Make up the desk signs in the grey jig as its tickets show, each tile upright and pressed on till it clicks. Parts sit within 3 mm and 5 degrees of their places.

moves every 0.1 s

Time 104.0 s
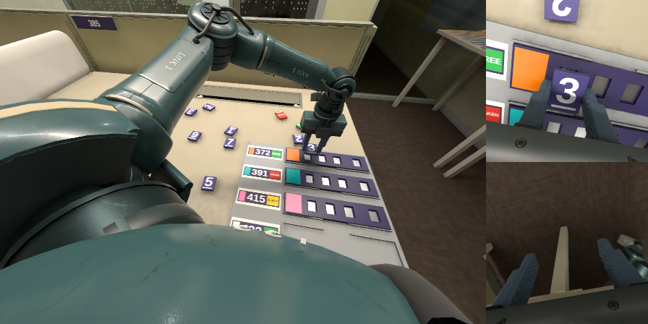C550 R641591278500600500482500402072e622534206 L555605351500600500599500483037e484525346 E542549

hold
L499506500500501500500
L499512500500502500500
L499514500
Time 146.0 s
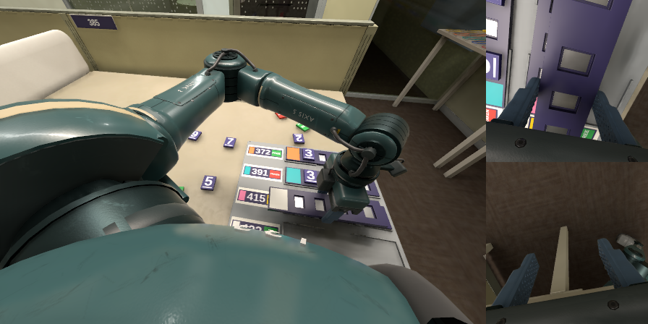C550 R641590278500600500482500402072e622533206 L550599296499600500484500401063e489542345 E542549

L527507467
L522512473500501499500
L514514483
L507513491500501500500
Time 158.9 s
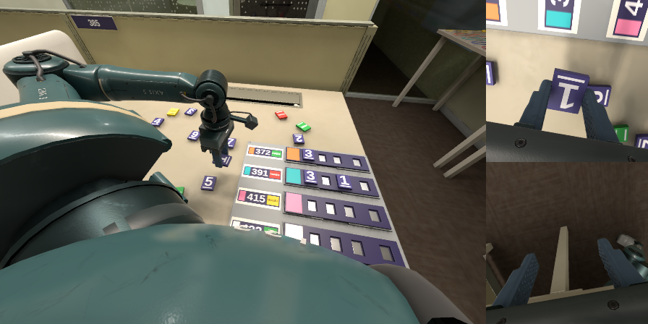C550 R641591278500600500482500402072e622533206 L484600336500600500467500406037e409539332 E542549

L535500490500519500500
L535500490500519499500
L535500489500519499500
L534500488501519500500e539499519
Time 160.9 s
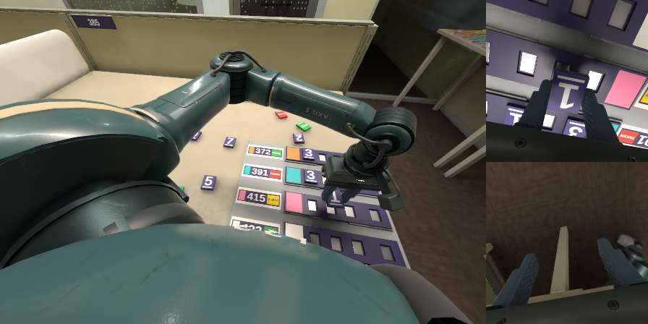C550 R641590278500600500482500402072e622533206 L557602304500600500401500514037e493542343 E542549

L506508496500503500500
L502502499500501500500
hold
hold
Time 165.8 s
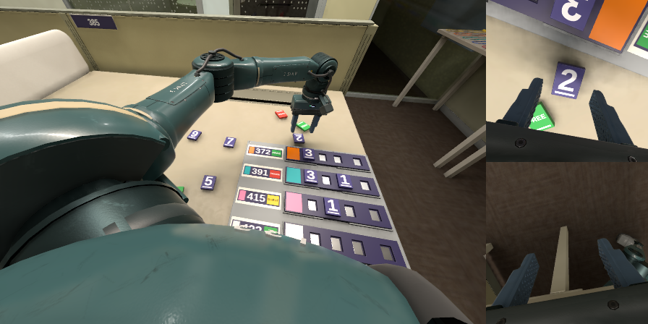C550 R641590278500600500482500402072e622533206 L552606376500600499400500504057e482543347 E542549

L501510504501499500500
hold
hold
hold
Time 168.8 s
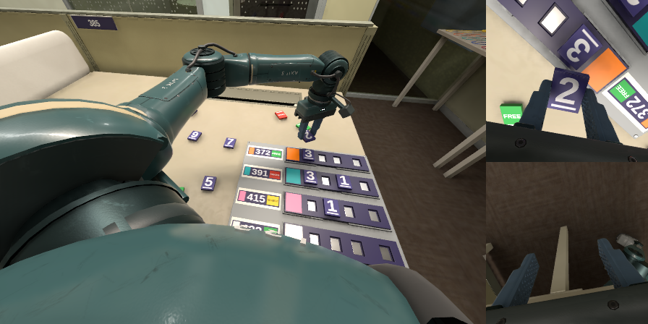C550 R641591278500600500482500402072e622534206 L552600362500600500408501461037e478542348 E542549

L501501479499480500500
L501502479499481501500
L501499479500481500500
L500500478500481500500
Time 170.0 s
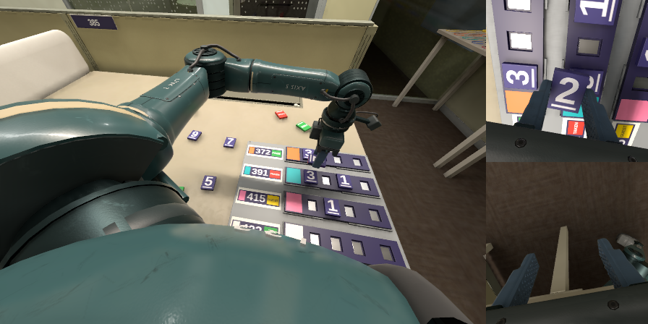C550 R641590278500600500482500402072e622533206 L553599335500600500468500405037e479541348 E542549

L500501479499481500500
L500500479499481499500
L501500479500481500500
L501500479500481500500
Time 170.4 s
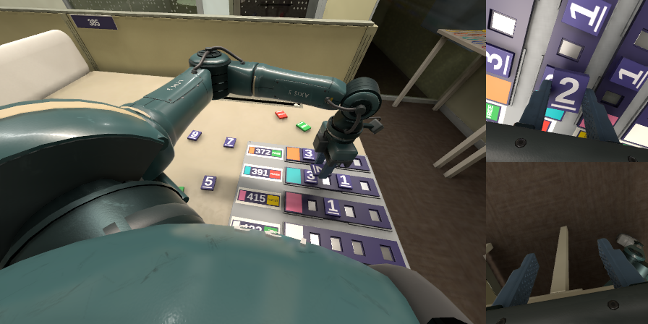C550 R641590278500600500482500402072e622533206 L553599324500600500500500400037e481542348 E542549

L500500479500481500500
L500500479500481500500
L501500479500480500500
L501500479500480500500
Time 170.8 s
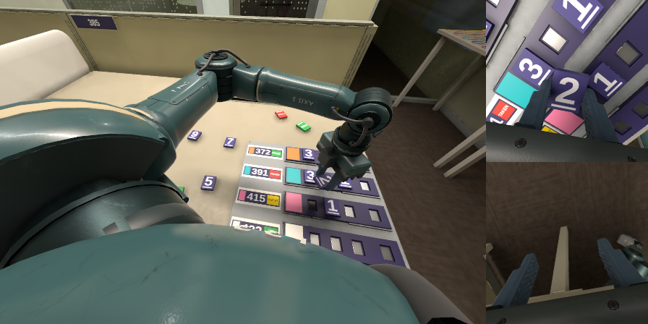C550 R641590278500600500482500402072e622533206 L553599315500600500529500404037e484542346 E542549

L501500479500481500500
L500500479500481500500
L500500479500481500500
L500500479499481500500e510498496
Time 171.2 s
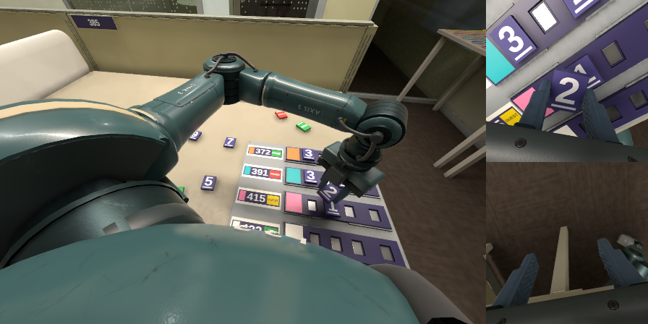C550 R641590278500600500482500402072e622533206 L554599306500600500555500416037e488543345 E542549

L501500479499481500500
L501500479500481500500
L500500479500481500500
L500500479500480500500
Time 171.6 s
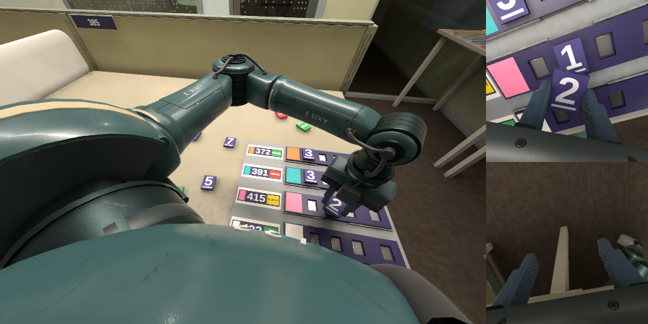C550 R641590278500600500482500402072e622533206 L554599297500600500576500435037e493543343 E542549

L501500479500480500500
L501501479500481500500
L501501479500481500500
L500501480500481500500
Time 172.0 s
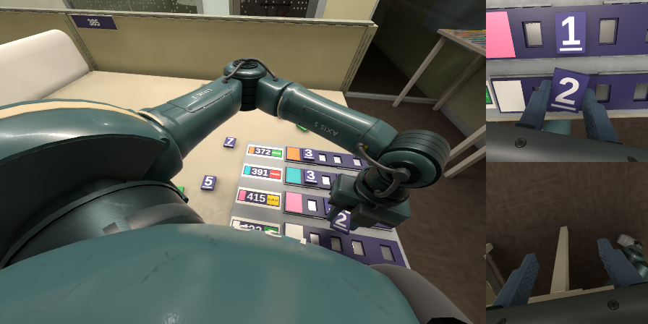C550 R641590278500600500482500402072e622533206 L554599287500600500592500460037e499544340 E542549

L500503481500482500500
L500506482499484500500
L500510486499488500500
L501512492500492500500
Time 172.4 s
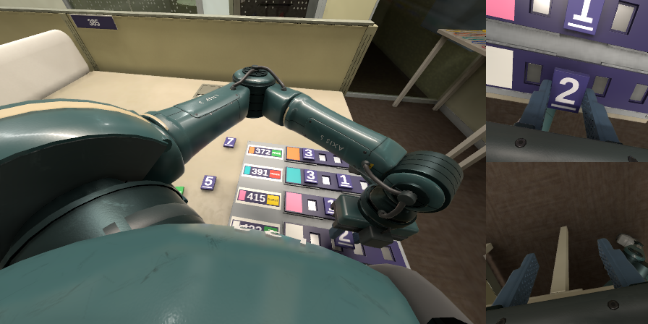C550 R641590278500600500482500402072e622533206 L554602281500600500598500479037e503546337 E542549

L501508496
hold
hold
L500500501500500500500
hold
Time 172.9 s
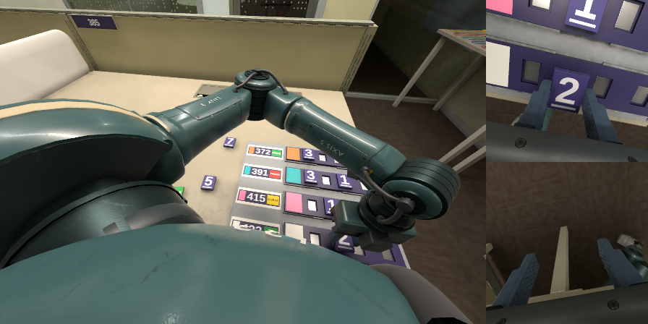C550 R641590278500600500482500402072e622533206 L555604280500600500598500482037e504547336 E542549

hold
L499506500499500500500
L499512499498500500500
L500513499
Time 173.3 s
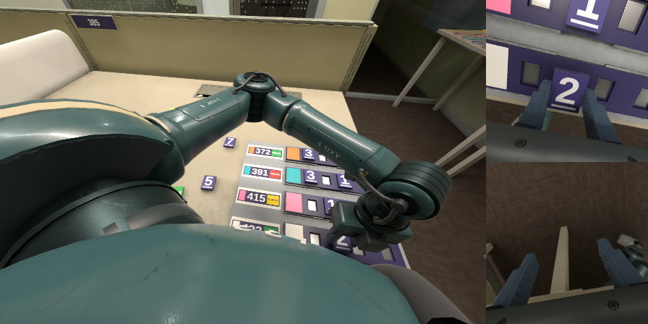C550 R641590278500600500482500402072e622533206 L554606280500600498598500483037e503549336 E542549

L500511500499500500500
L500508500
L500505500
L500505500
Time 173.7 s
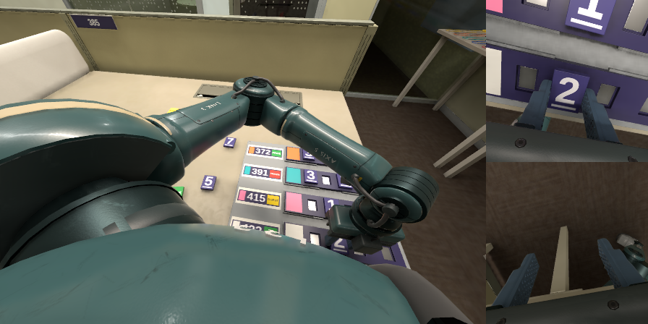C550 R641590278500600500482500402072e622533206 L554610280500600498598500483037e503551336 E542549

L500508501500500501500
L499513501500500502500
L497519501500500502500
L497520501
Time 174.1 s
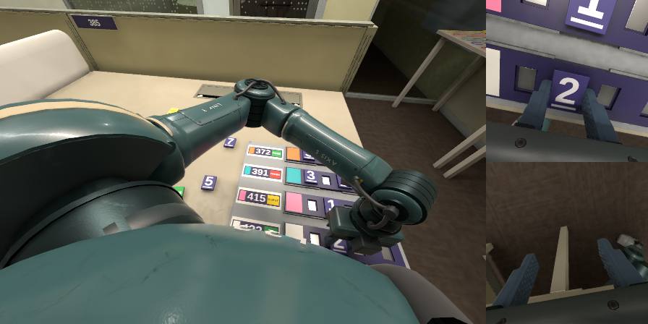C550 R641590278500600500482500402072e622533206 L555611280499600498598500483037e504552336 E542549

hold
hold
hold
L498510501499500501500
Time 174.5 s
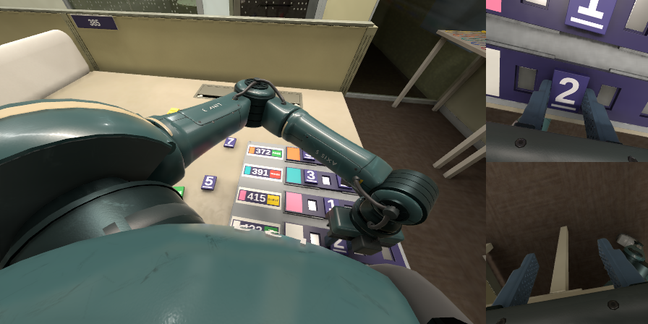C550 R641590278500600500482500402072e622533206 L555611280499600498598500483037e504552336 E542549

L500502500499500500500
L500499500
L500497500
hold
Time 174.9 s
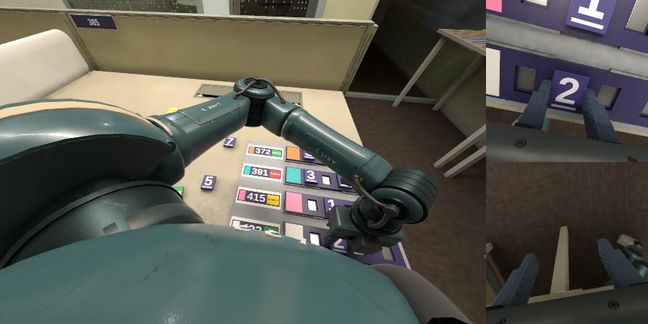C550 R641590278500600500482500402072e622533206 L554610280499600497598501483037e503551336 E542549

hold
hold
L500500500
L500501500500500499510
L500501500
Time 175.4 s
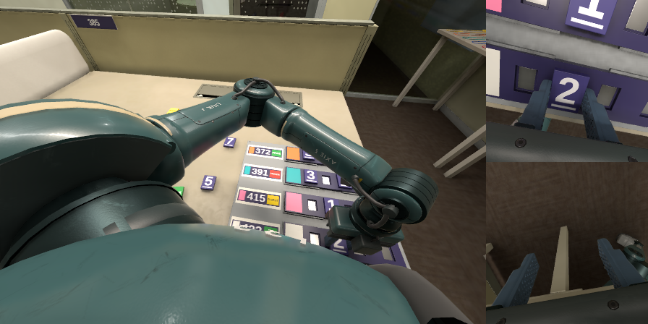C550 R641590278500600500482500402072e622533206 L554610280500600497598500483040e503552336 E542549

L500500500500500500500
hold
L500499500
L500492500
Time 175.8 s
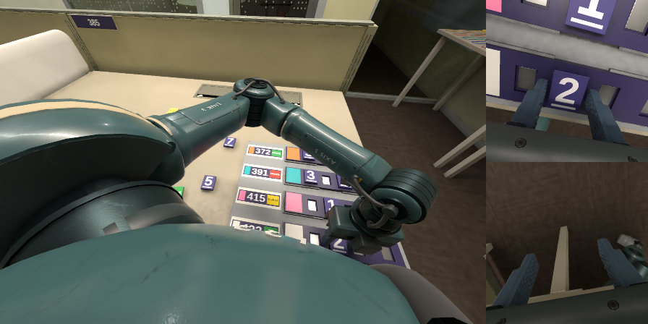C550 R641590278500600500482500402072e622533206 L554610280500600497598500483047e503551336 E542549

L498484501500501500500
L489479509500504500500
L477478518500507500520
L468483527500509500500
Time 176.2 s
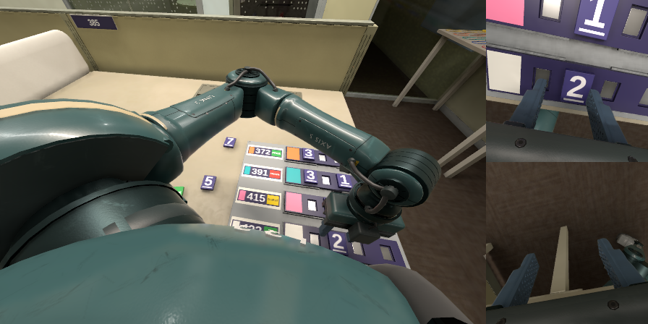C550 R641590278500600500482500402072e622533206 L550602284500600497597500477053e498547340 E542549

L462490532500511500500
L459496533500512500500
L459499533500513500500
L460500534501513500500
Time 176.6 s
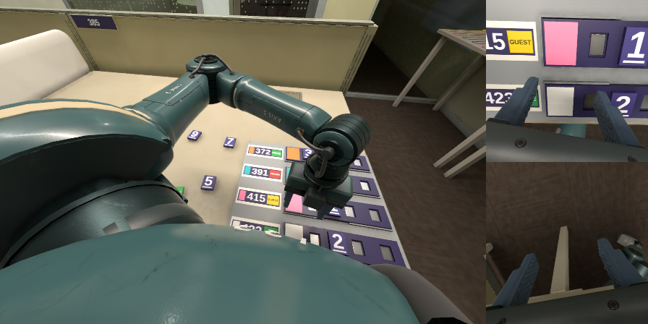C550 R641590278500600500482500402072e622533206 L532599298500600498592499460067e475545349 E542549

L460500534501512500500
L459500534500512500500e438494501
L459500534500513501500e437491497
L459501533500513501500
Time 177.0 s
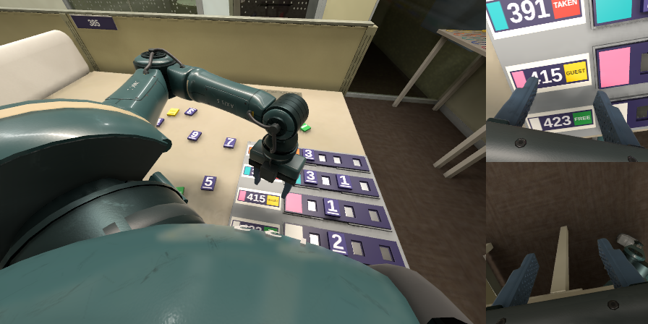C550 R641590278500600500482500402072e622533206 L514599313500600498583499444067e448542350 E542549

L460500533500512500500
L460500534500512500500
L460500534501513500500
L460500534501513500500
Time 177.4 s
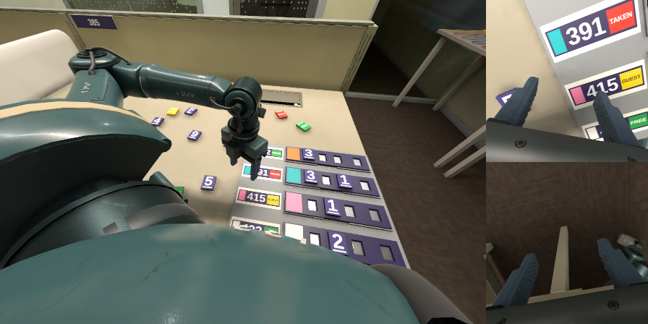C550 R641590278500600500482500402072e622533206 L497599328500600498571499429067e422540341 E542549

L459500534500513500500
L459501534500513500500
L460501534501512500500
L460500534501512500500
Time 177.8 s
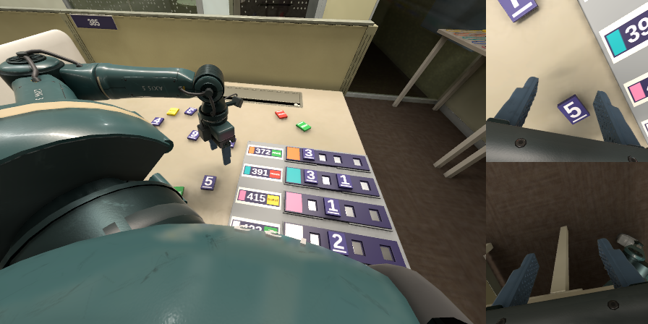C550 R641590278500600500482500402072e622533206 L479599342500600499556499417067e405538328 E542549

L460499534501513500500
L460500534501513500500
L460501534500513500500
L460500535500513500500e489500487
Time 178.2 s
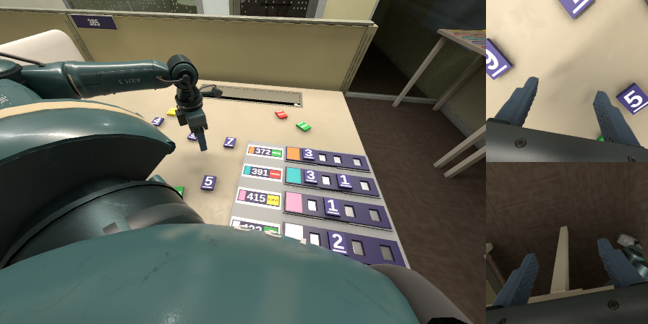C550 R641590278500600500482500402072e622533206 L461599357500600499540499408067e397536319 E542549

L460500535501513500500e491502489
L460500534501513500500
L460500534501513500500
L460500534501513500500
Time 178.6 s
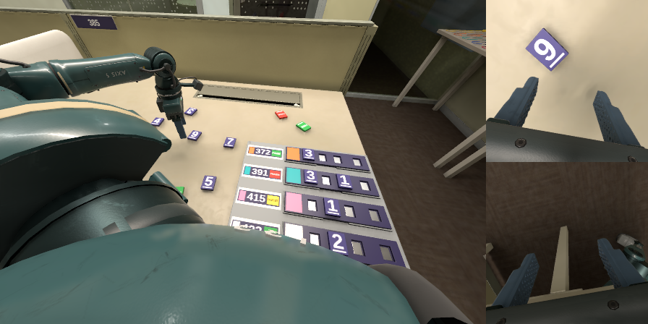C550 R641590278500600500482500402072e622533206 L443599372500600499522499402067e394536315 E542549

L459500535501513500500
L459500535501513501500
L460501535501513501500
L460502534501513500500
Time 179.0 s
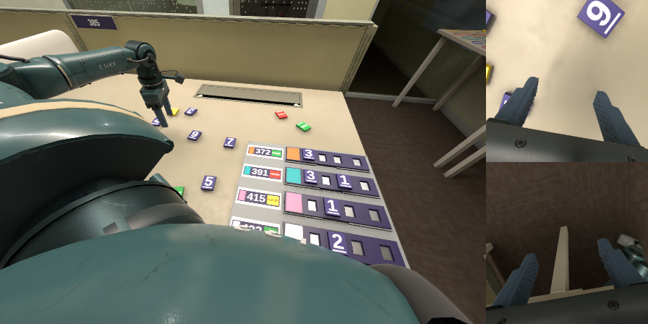C550 R641590278500600500482500402072e622533206 L425599387500600499503499400067e396536318 E542549

L461503534501512500500
L464508532501511500500
L470513528501510501500
L480516519501507501500
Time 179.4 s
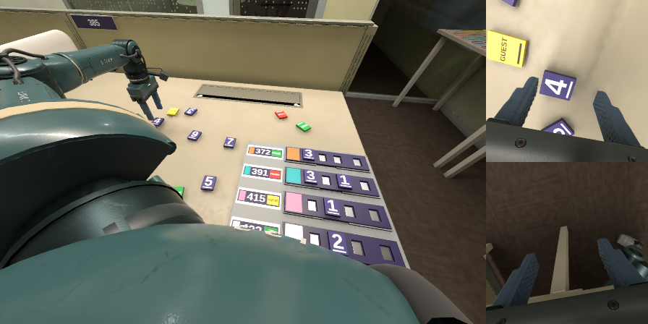C550 R641590278500600500482500402072e622533206 L409603400500600500486500401067e403538326 E542549

L490516510501504501500
L497510504
L500504501
hold
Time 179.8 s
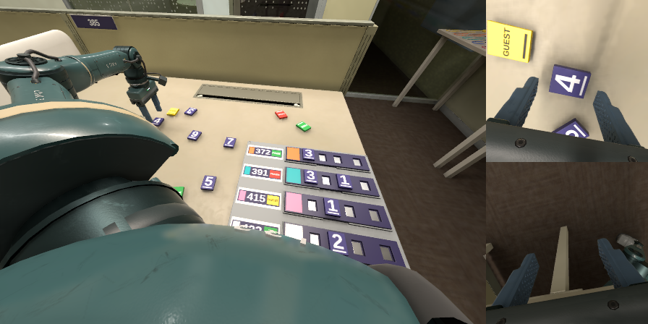C550 R641590278500600500482500402072e622533206 L406607403500600500483500401067e405539328 E542549

hold
L500507499
L500513498
L500515498
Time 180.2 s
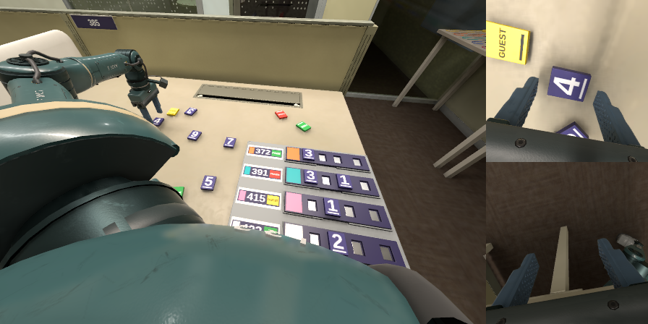C550 R641590278500600500482500402072e622533206 L406610402499600500483500401067e405539328 E542549

L500513499500499499500
L500509500
L500506500500500500500
hold
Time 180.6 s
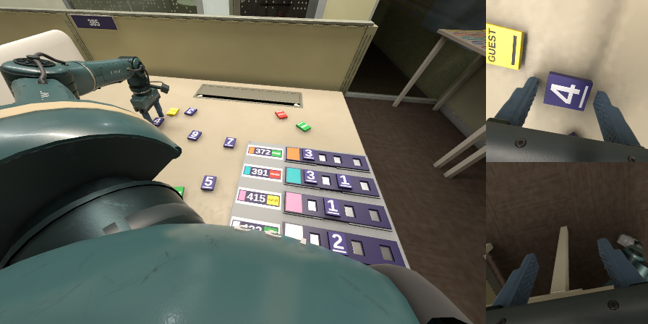C550 R641590278500600500482500402072e622533206 L406614402500600500483500401067e406540329 E542549

hold
L500500500500500500460
L500500500500500500460
L500500500500500500460
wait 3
L500500500500500500460
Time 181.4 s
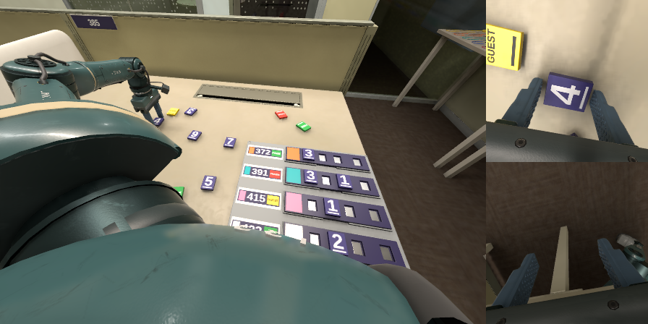C550 R641590278500600500482500402072e622533206 L406614402500600500483500401054e406540329 E542549

L500500500500500500460
L500500500500500500490
L500500500500500500490
L500498500500500500490
L500491500
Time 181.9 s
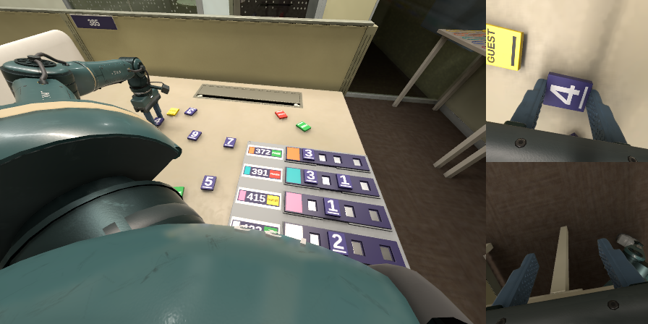C550 R641590278500600500482500402072e622533206 L406614402500600500483500401048e406540329 E542549

L502483498
L508474492
L516469485
L526474476e482496481
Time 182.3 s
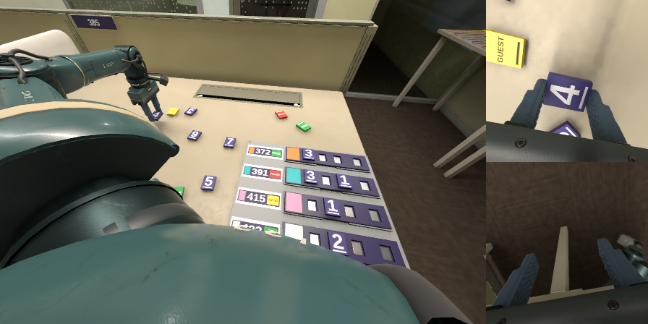C550 R641590278500600500482500402072e622533206 L410604399500600501483501401048e401537324 E542549

Re501502500 L535484469499500500500e483499479
L539492465
L540497464
L540501463
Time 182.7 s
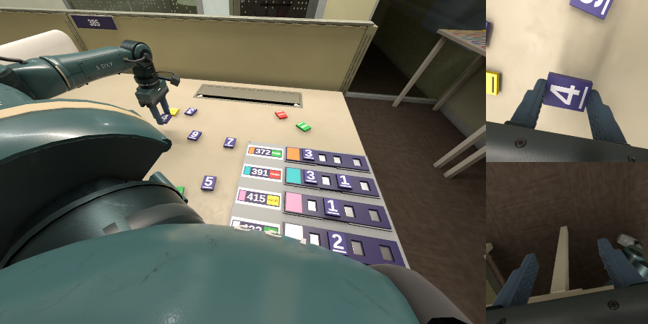C550 R641590278500600500482500402072e622534206 L426599385499600501483501401048e395537316 E542549

L541501464
L541501464
L541500464e499501499
L541500464e501504502
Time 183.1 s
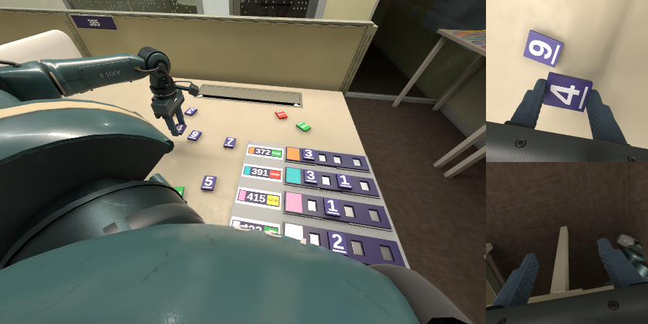C550 R641590278500600500482500402072e622534206 L443599369500600501483501401048e393536313 E542549

L540501464
L540501464
L540500464499500500500
L540500464
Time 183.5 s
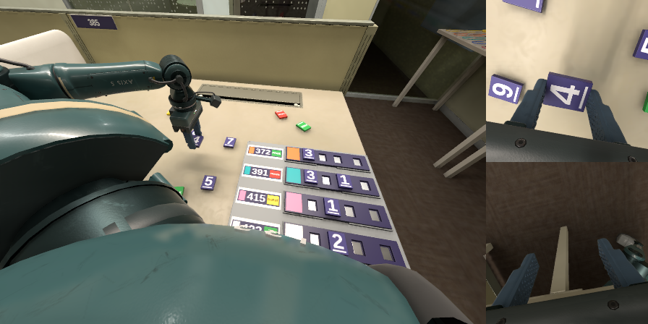C550 R641590278500600500482500402072e622534206 L461599354500600501483501401048e396536317 E542549

L540500464
L539500465
L539501465
L540501465
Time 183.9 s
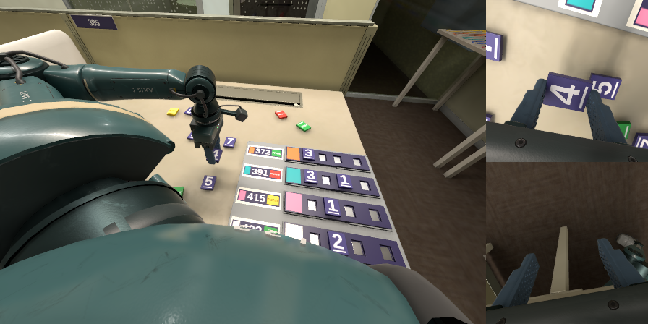C550 R641590278500600500482500402072e622534206 L476599340500600500483500401048e404538327 E542549

L540500465
L539499465500500500500e545503533
L539500465
L539500465
